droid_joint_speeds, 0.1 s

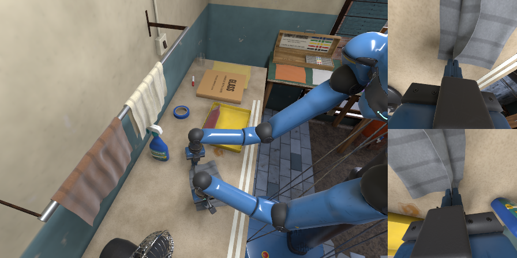R joints -17 33 62 0 -92 -102, 616 -54 891, 4 2 -100, 88 47 5, 6. L joints -8 16 89 2 -108 -54, 515 148 891, -6 -3 -100, -88 -47 7, 2. Torso joints 742. Base. Camera 456 525 1845, 18 -64 -75, -97 -25 -1

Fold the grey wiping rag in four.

[-0.01, 0.15, -0.46, -0.02, 0.26, 0.01, 1.00, 0.08, 0.14, -0.41, 0.12, 0.11, -0.07, 1.00, 0.000, 0.000, 0.000, 0.00]
